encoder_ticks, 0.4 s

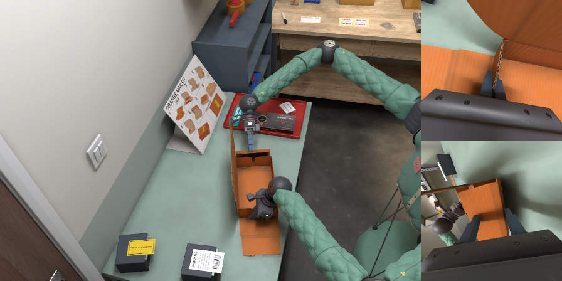R joints 103 56 -105 99 -34 54 -159, 801 -200 74, -1 82 -58, 1 -58 -82, 55. L joints 109 39 -111 113 -111 68 -100, 809 107 18, 51 0 -86, 0 -100 0, 3. Torso joints 451. Base. Camera 816 922 1320, 10 -69 -72, -99 -4 -10
3219,2683,851,3169,1660,2664,238,55,3291,2488,786,3329,790,2825,906,3,451,0,0,2048

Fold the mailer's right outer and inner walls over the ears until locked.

3288,2638,801,3204,1574,2605,352,63,3288,2488,785,3330,788,2819,903,0,449,0,0,2048
